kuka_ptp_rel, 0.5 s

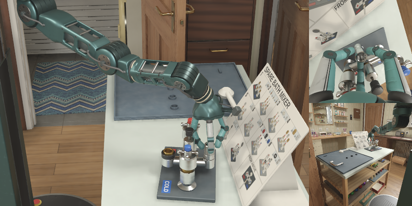R joints 37 68 32 31 -75 109, 635 -368 111, 7 -20 -98, -88 -47 3, 34, tips 0 -26 152, 21 12 152, -22 13 152. Torso joints 606. Base. Camera 467 -1632 956, 0 88 -48, 100 -1 -1

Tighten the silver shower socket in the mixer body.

PTP_REL {A1 0.09, A2 0.66, A3 -1.44, A4 0.40, A5 -0.13, A6 -1.13}
SET_thumb({thumb_x 0.0, thumb_y 2.5, thumb_z 0.0})
SET_index({index_x -0.9, index_y -0.2, index_z 0.9})
SET_middle({middle_x 1.2, middle_y -0.7, middle_z 0.1})
